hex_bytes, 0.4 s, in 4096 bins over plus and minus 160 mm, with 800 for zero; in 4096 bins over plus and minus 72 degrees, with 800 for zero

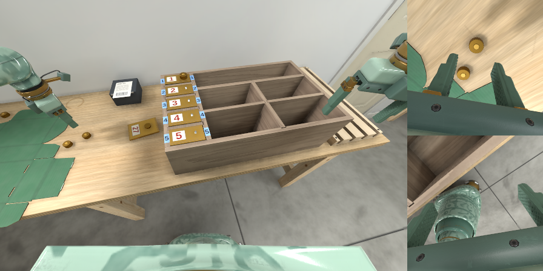R 373 262 256, -1 100 0, 98 1 -21, 110. L -493 406 357, 0 100 0, 75 0 -67, 46. Base. Head 0 54. Camera 500, 0 81 58, 100 0 0

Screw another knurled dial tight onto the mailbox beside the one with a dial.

8008008008008008000007E581EA7E80080080093F800800800800800
